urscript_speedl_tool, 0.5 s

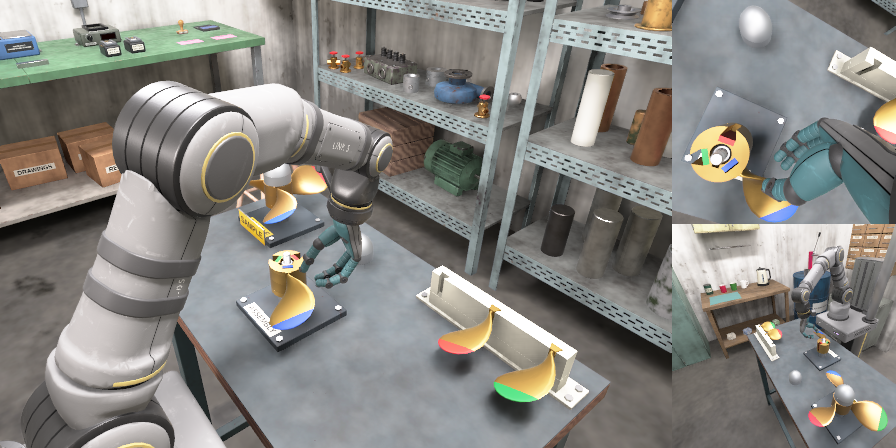R -38 470 605, -73 66 -18, 64 75 17, 21, tips 13 22 105, 17 57 105, 4 56 105. Base. Camera 589, 0 53 85, 100 1 0

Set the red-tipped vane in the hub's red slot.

speedl(in_tool([-0.091, 0.062, -0.150, -0.10, 0.48, 0.33]), a=5)
rq_move(188)
set_thumb([0.000, 0.000, 0.000])
set_index([0.000, 0.000, 0.000])
set_middle([0.000, 0.002, 0.000])
set_base([0.000, 0.000, 0.000])
